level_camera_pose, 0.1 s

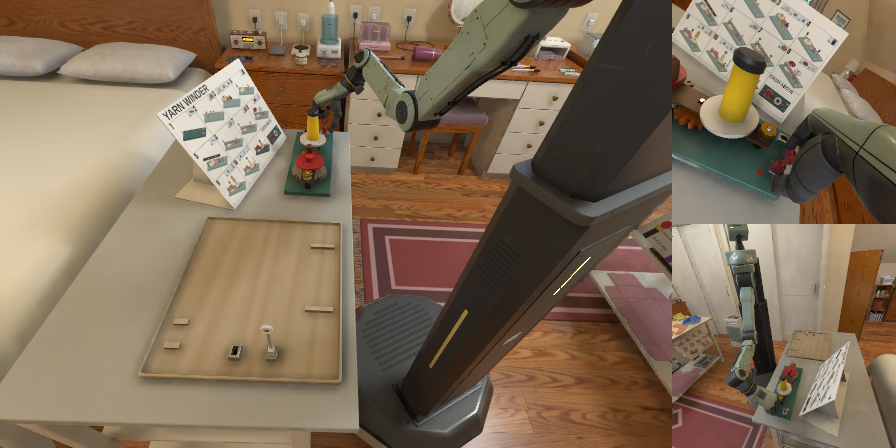R -15 580 1090, -5 99 -9, -99 -4 13, 17, tips 20 30 148, 20 81 150, 8 52 85, -13 48 78. Base. Camera 630, 4 70 71, 100 -5 0
R496645522495599491401496513017t500500500i500500500m500500500r500500500 B500500500

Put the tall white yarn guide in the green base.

R496643522495599491401496513017t499501500m500500502r500500502
